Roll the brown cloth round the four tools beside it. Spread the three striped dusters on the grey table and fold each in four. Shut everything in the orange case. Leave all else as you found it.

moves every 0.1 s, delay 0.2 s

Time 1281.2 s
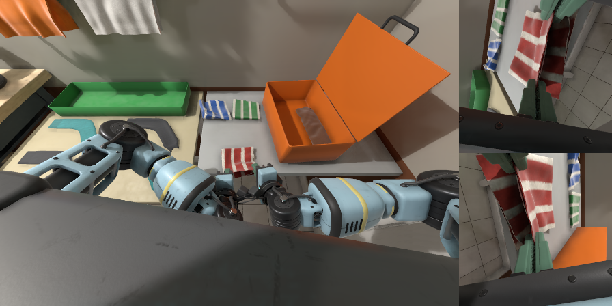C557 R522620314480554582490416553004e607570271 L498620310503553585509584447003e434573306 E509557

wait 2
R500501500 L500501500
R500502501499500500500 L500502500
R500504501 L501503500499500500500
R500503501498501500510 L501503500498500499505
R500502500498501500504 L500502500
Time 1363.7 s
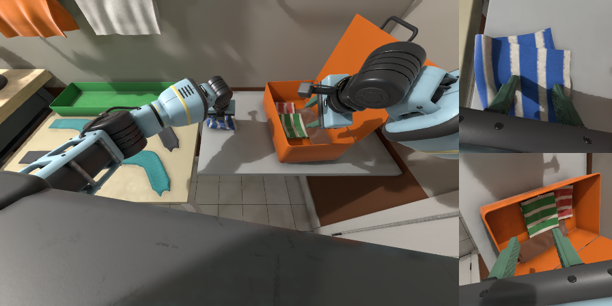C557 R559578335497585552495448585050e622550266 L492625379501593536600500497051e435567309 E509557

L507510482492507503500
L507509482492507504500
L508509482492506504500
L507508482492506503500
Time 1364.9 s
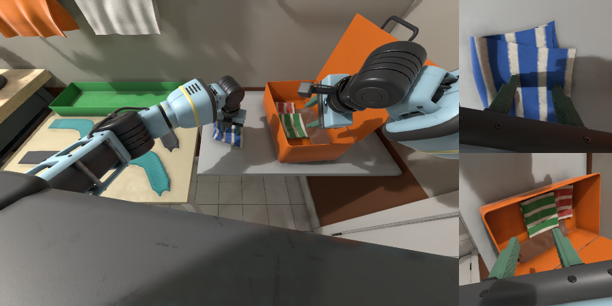C557 R559578335497585552495448585050e622550266 L501625360501600510594502467051e440567309 E509557

L504503490497512502500
L504503490497512502500
L504503490497512501500
L504503490497512501500
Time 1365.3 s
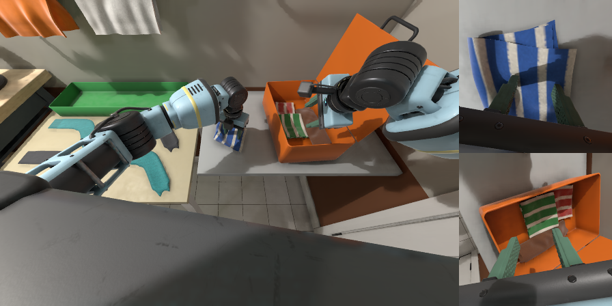C557 R559578335497585552495448585050e622550266 L503626355501600505587502450051e441567309 E509557

L503503492497510501500
L503502494498507501500
L501502497499504501500
hold
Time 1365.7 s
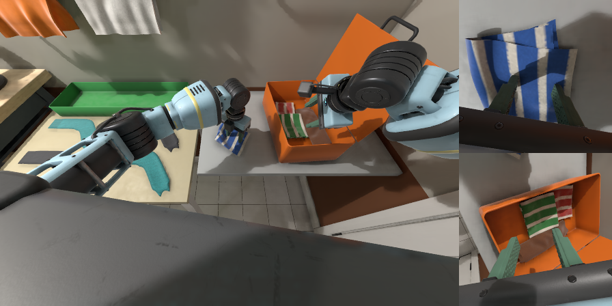C557 R559578335497585552495448585050e622550266 L505626352501600501579500439051e442567308 E509557

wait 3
L500502499500501501500
L500502499500502501500
L500502498500504501500
L500502497500507500500
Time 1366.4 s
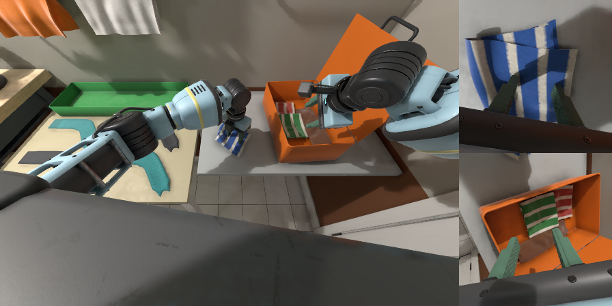C557 R559578335497585552495448585050e622550266 L505626352500600500578500437051e442567308 E509557

L500502496500511500500
L500502495500514501500
L501502495500516501500
L501502495500516501500
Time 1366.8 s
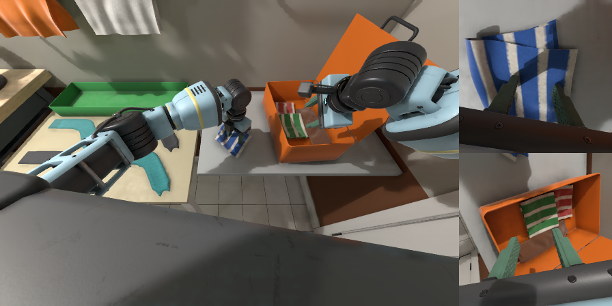C557 R559578335497585552495448585050e622550266 L506626351500600500569500428051e441567309 E509557

L501502494500516500500
L501502494500516500500
L500502494500517501500
L500502495500517501500
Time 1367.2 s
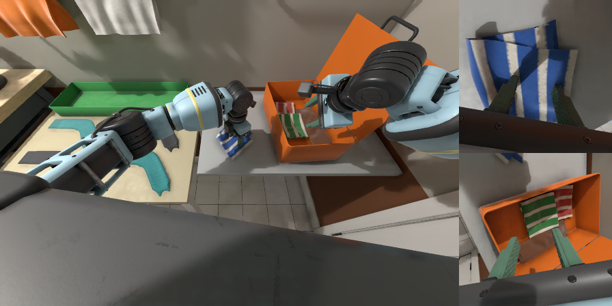C557 R559578335497585552495448585050e622550266 L506626348500600501550500414051e441567309 E509557

L501502495500517501500
L501502495500517501500
L501502494499517500500
L501502494499516500500
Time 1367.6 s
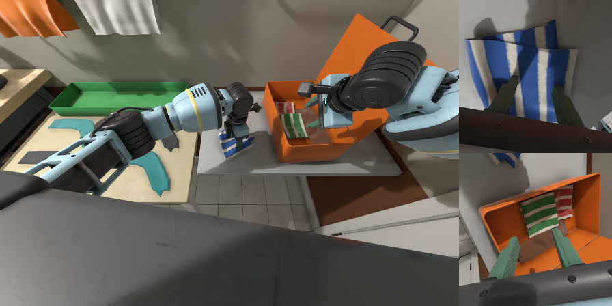C557 R559578335497585552495448585050e622550266 L507626346499600500527501404051e440567309 E509557

L501502495500516500500
L501502495500517501500
L500502496500517501500
L500502496500517500500
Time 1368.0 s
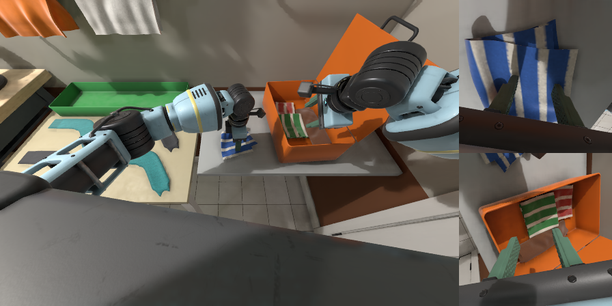C557 R559578335497585552495448585050e622550266 L507626344500600500504500400051e440566309 E509557

L500502496500516500500
L500502495500516500500
L500502495500517500500
L500502496500517500500
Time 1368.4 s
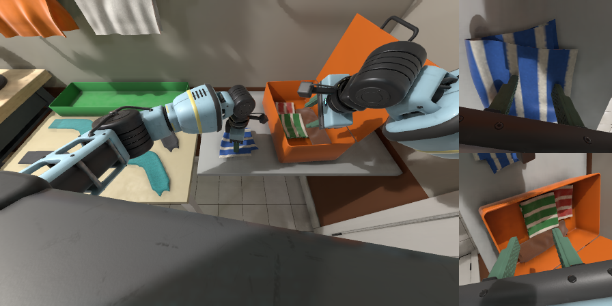C557 R559578335497585552495448585050e622550266 L508626342499600500480500402051e439566309 E509557

L500502496500517500500
L500502496500517500500
L500502496500516501500
L500502496500516501500
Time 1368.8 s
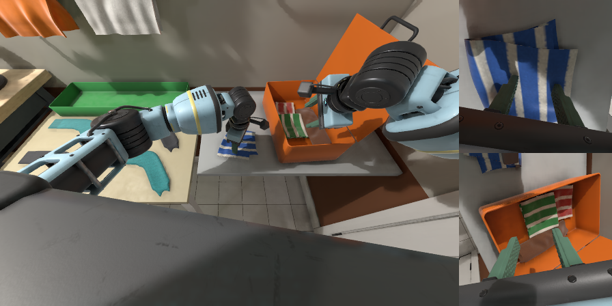C557 R559578335497585552495448585050e622550266 L508626341500600500456500410051e439566309 E509557

L500502496500517500500
L500502496500517500500
L500502495500517500500
L501502495500517500500
